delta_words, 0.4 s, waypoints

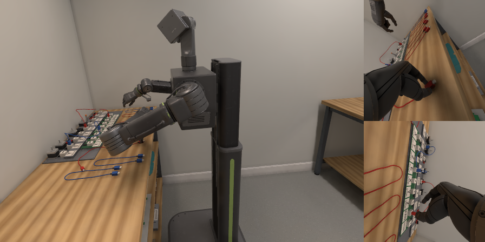R -385 387 1365, -45 70 56, -79 -1 -62, 13, tips 13 21 105, 13 58 105, 5 36 63, -8 34 56, -18 33 50. L -261 511 1074, -16 99 -5, 47 3 -88, 3, tips 13 -28 104, 13 -50 105, 6 -38 52, -9 -35 47, -18 -35 43. Base. Camera 526, -2 36 93, 100 6 0

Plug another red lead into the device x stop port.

R away 1 tipaway 0 open 1t500500500i500500501m500500500r500500500l500500500 L left 1 down 2 near 1 tipaway 0 open 2t500502500i500498500m500500500r501501501l501501501 B501500500
